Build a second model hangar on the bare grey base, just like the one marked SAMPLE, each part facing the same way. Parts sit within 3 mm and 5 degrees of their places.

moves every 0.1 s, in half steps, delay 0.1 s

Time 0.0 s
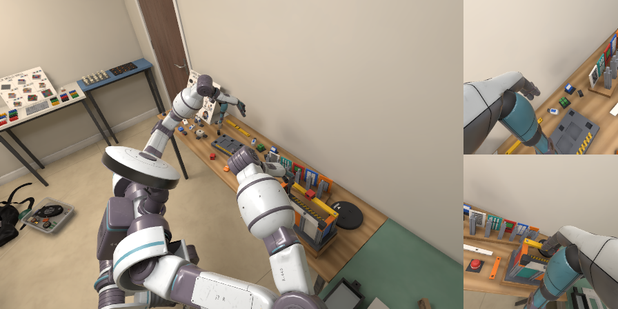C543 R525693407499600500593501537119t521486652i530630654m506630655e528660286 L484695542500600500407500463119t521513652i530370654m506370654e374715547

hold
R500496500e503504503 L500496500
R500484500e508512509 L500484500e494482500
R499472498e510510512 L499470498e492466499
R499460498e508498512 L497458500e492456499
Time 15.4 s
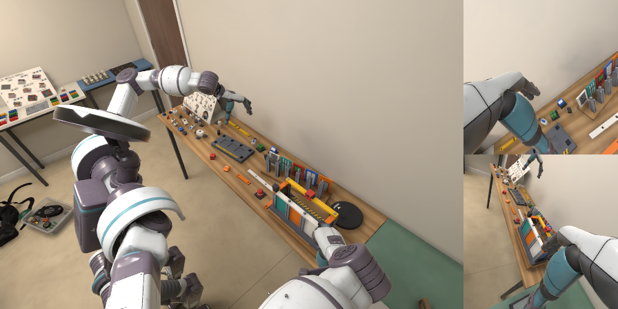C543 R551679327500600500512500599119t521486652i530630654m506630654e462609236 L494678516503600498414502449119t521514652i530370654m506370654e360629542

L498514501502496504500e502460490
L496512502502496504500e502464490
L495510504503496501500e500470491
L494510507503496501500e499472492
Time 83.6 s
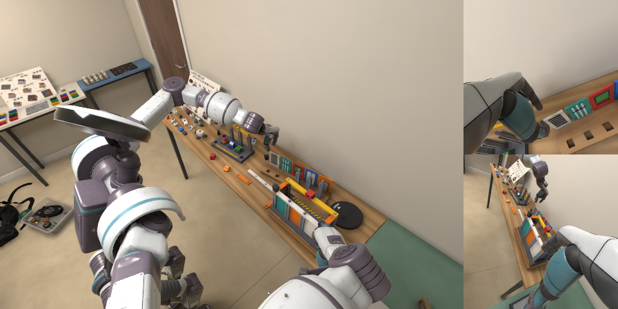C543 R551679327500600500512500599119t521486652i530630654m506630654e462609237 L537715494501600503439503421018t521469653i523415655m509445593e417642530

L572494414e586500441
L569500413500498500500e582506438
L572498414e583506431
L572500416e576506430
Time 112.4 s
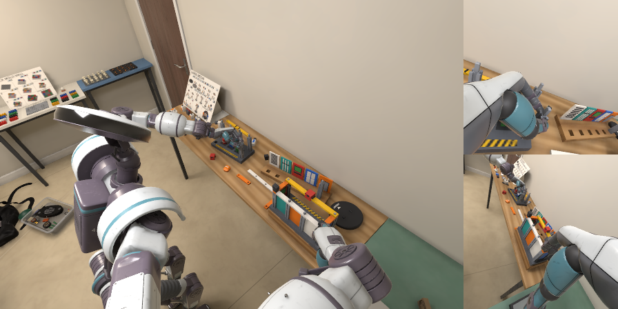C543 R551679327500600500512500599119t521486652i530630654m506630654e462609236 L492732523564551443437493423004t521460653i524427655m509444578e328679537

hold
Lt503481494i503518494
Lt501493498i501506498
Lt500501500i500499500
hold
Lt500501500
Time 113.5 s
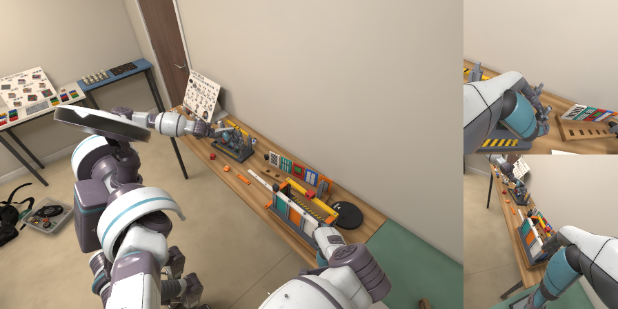C543 R551679327500600500512500599119t521486652i530630654m506630654e462609236 L492733523564551443437493423016t521468653i523418655m509446581e328679537

Lt500501500i500497500m500501509
Lm500500504
L500496500m499500503
L500472500m499500503
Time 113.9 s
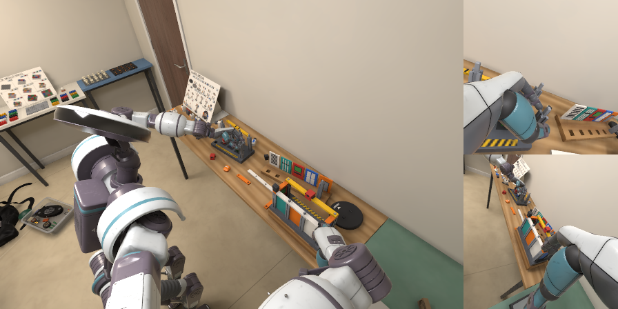C543 R551679327500600500512500599119t521486652i530630654m506630654e462609236 L492732523564551443437493423019t521469653i523415655m509446589e328679537

L505446496502502499500m500500503
L520430480508508499500m500499502
L540432463513516501500e540464517
L561456449520524502500e571468522
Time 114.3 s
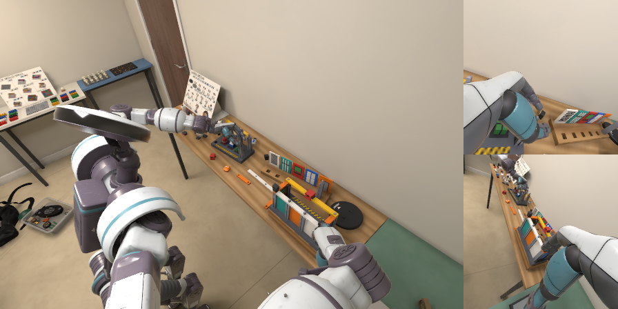C543 R551679327500600500512500599119t521486652i530630654m506630654e462609236 L496719519561554442433497426019t521469653i523415655m509446592e331673539

L573478442522528501500
L577494440524530500500
L574494439524530500500
L574494439525530502500e601474511
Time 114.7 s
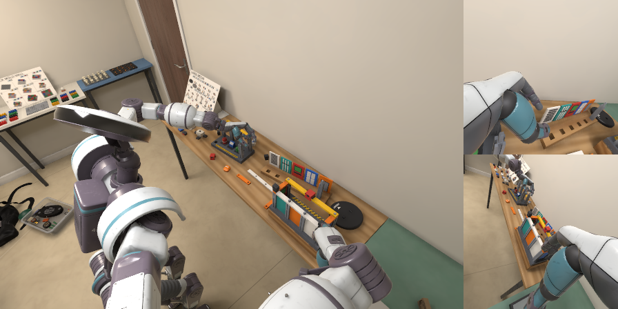C543 R551679327500600500512500599119t521486652i530630654m506630654e462609236 L509717508550564441420507441019t521469653i523415655m508446593e346670543

L573494438525530502500e605468506
L575492437524530500500e603470501
L575494437524528500500e607470495
L576494439526528500500
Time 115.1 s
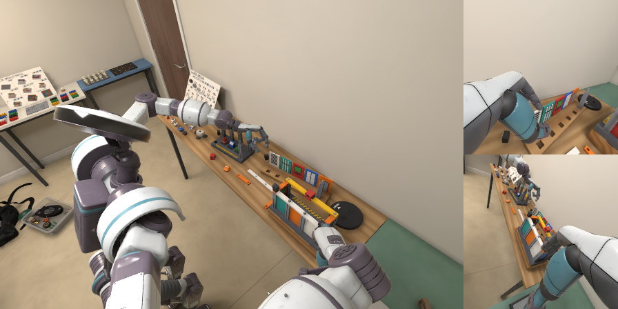C543 R551679327500600500512500599119t521486652i530630654m506630654e462609237 L525716495536574444409515462019t521469653i523415655m508446593e368665544

L575496437527528501500
L575494437525530502500
L575494437524530500500e605482472
L575496437524528500500e603484466
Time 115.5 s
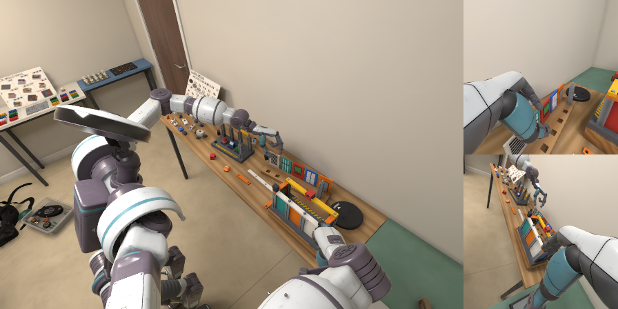C543 R551679327500600500512500599119t521486652i530630654m506630654e462609237 L540715481523585452403519486019t521469653i523415655m508446593e391660540

L575494437526528500500e605488461
L574494435526528500500e603492455
L574496435524528500500e602494449
L574492435524530500500e602492443
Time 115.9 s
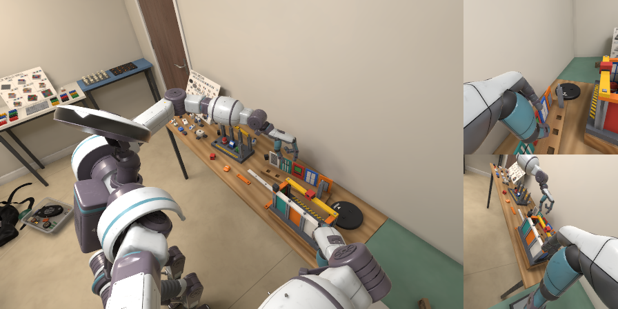C543 R551679327500600500512500599119t521486652i530630654m506630654e462609236 L558714466513593466403518514019t521469653i523415655m508446593e419657529

L573498433526530500500e600494435
L574494435526528500500e598492429
L574494435524528500500e596490421
L572500434524528500500e596494415
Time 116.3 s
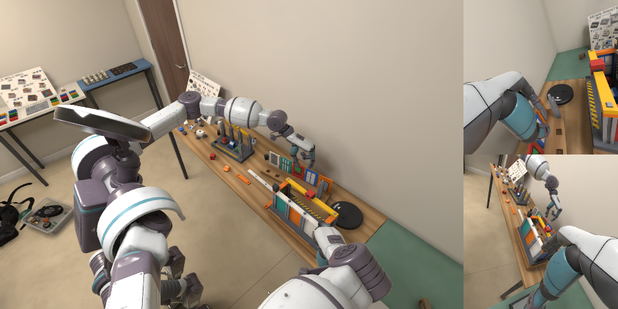C543 R551679327500600500512500599119t521486652i530630654m506630654e462609236 L571714454506598479408513536019t521469653i523415655m508446593e435656518

L573496433526528500500e592492405
L567514438524526500500e582502403
L557530447522522499500e567510410
L537546469514514498500e543520440
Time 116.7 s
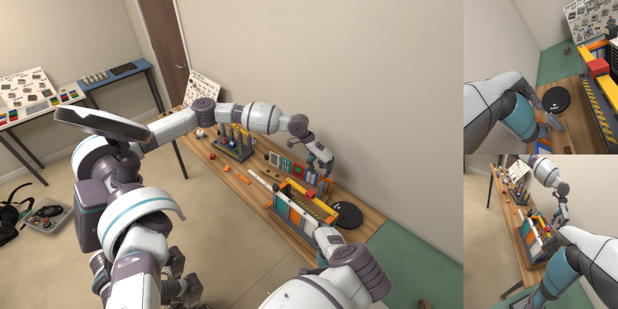C543 R551679327500600500512500599119t521486652i530630654m506630654e462609237 L586716441502600495417505556019t521469653i523415655m508446593e455656498

L518550486508506499500e520524470
L504534500e505518491
L501510502499500498500e500504500
L498500501499500498500e499500503
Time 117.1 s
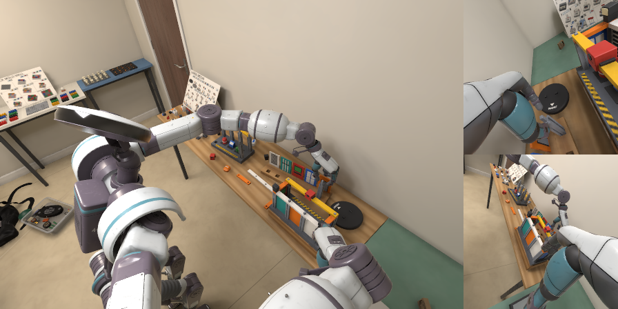C543 R551679328500600500512500599119t521486652i530630654m506630654e462609237 L590724439503600500420502560019t521469653i523415655m508446593e461660489

hold
L502500499
L501504502
L500514500
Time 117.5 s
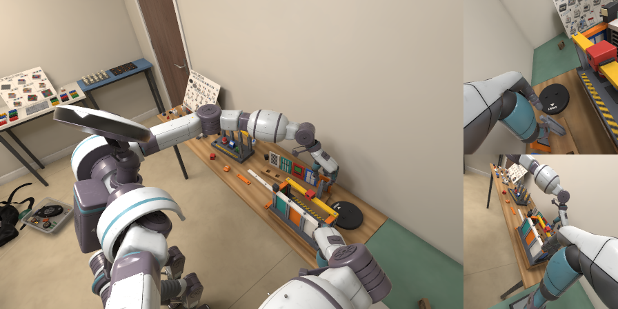C543 R551679327500600500512500599119t521486652i530630654m506630654e462609236 L590724438503600500420502560019t521469653i523415655m508446593e461661489

L498528501
L498534501499500498500
L498532501
L500518500
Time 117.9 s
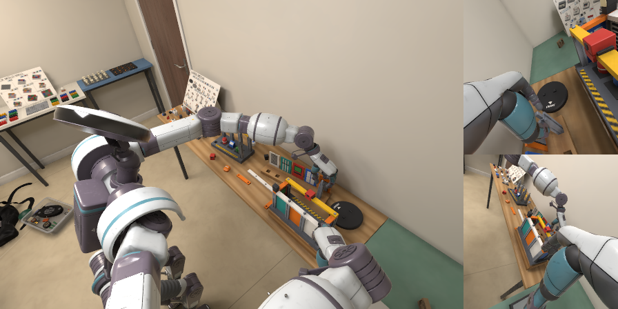C543 R551679327500600500512500599119t521486652i530630654m506630654e462609236 L589730438504600500420503560019t521469653i523415655m508446593e461665489

L500508500
hold
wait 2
Lt500498500i500502500
Lt500495500i500505500
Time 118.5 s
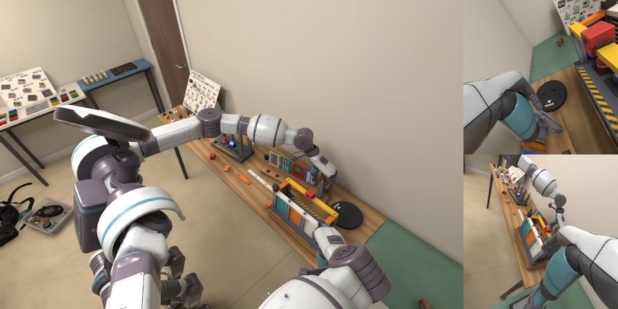C543 R551679327500600500512500599119t521486652i530630654m506630654e462609236 L589731438504600500420503560018t521469653i523415655m508446593e461666489

hold
Lt500496500i500505500
Lt500496500i501505500
Lt500496500i501505500
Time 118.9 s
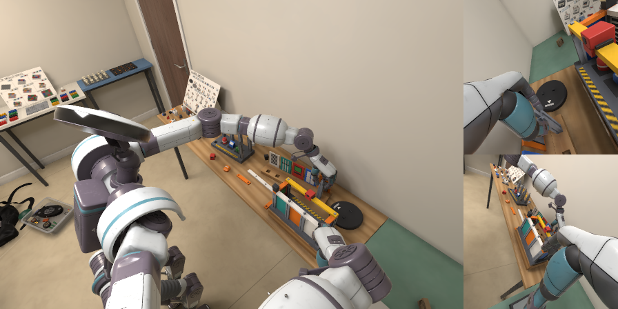C543 R551679327500600500512500599119t521486652i530630654m506630654e462609236 L589731438504600500420503560009t522463653i523421655m508446593e461666489

Lt500496500i501505500
Lt499496500i500505500
Lt500498499i500502499
Lt501494498i501505498m500500498
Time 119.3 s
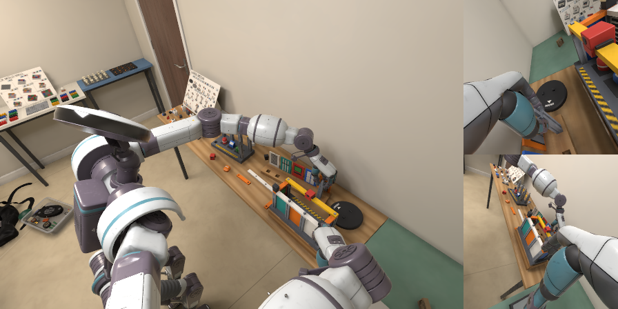C543 R551679327500600500512500599119t521486652i530630654m506630654e462609236 L589731438504600500420503560006t521461654i524425656m508445593e461666489

L500500500t501490497i501509497m500501496
Li501510497
L500494500t501490497m500500496
L500472500i502510497m500500496e499480503
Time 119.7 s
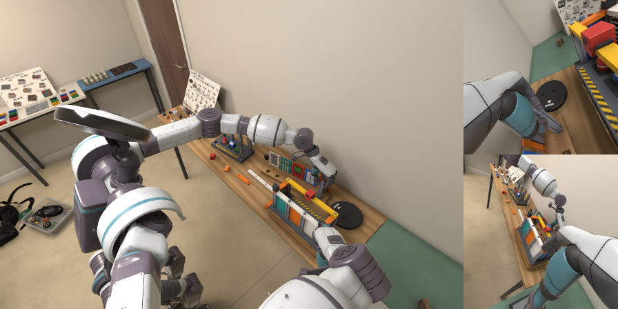C543 R551679327500600500512500599119t521486652i530630654m506630654e462609236 L589731438504600500420503560004t522460653i524425655m508446589e461666489

L496446502m500500496e498464510
L485428511500496500500t501489498i502511497m500500496e485450526
L469428524500490500500m500500496e470446546
L448438547500484500500t501489497m500500496e448446571
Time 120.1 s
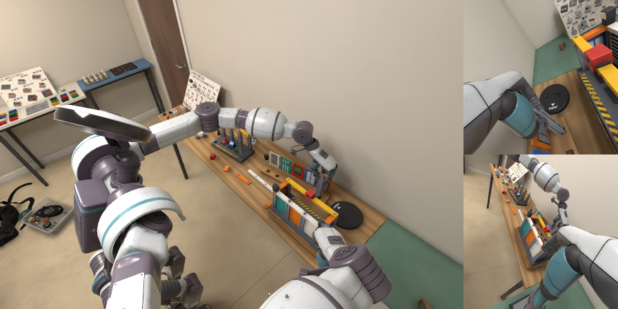C543 R552679327500600500512500599119t521486652i530630654m506630654e462609236 L587717441504600500418503557004t522460653i524425655m509446583e457656495

L428458564498480501500m500500496e430448585
L419470575498476501500
L419470575498474501500t501490497m500499498
L417478571499474503500e416458572
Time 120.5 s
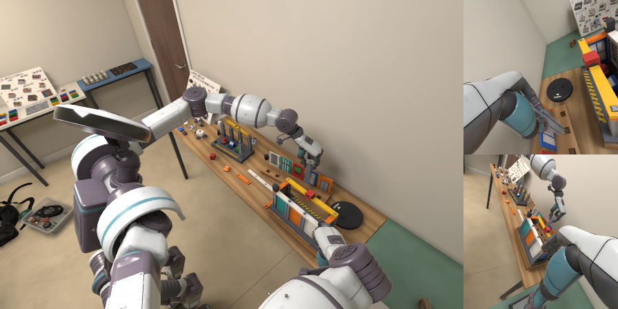C543 R551679328500600500512500599119t521486652i530630654m506630654e462609236 L570710456505600501409504542004t522459653i524425655m509445579e441645513

L417474571499476503500e416452563
L418474573501476502500e412456558
L418474573501476502500e415460550
L418478573499474503500e413468547
